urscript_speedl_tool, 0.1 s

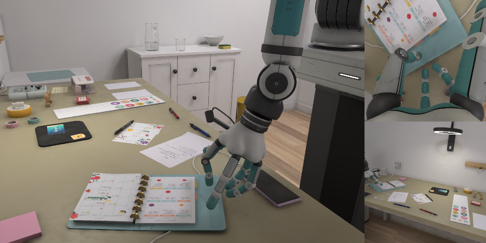R 90 371 601, -37 93 1, 93 37 -3, 34, tips 0 -25 147, 113 -37 129, 14 20 147, -14 20 147, -108 -35 134. Camera 418, 0 35 94, 100 -1 0

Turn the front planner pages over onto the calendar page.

speedl(in_tool([0.001, 0.021, 0.024, 0.00, 0.00, 0.00]), a=5)
rq_move(200)
set_thumb([0.000, 0.000, 0.000])
set_index([0.000, 0.000, 0.000])
set_middle([0.000, 0.000, 0.000])
set_ring([0.000, 0.000, 0.000])
set_little([0.000, 0.000, 0.000])
